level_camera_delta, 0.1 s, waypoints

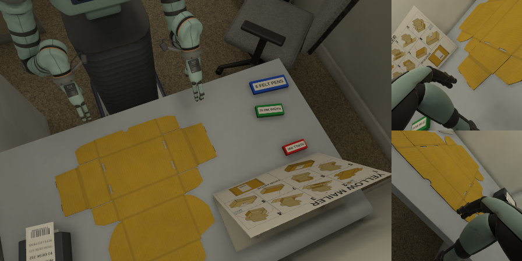R -335 895 442, 0 100 1, 39 1 -92, 81, tips 13 -10 103, 18 89 104, 3 90 105. L 39 832 500, 0 100 1, -39 -1 92, 81, tips 13 10 103, 18 -89 104, 3 -90 105. Base. Camera 1760, 6 93 38, 100 -6 0

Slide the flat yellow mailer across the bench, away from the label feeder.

R500509500499500500500 L499508500499500500500 B500500500
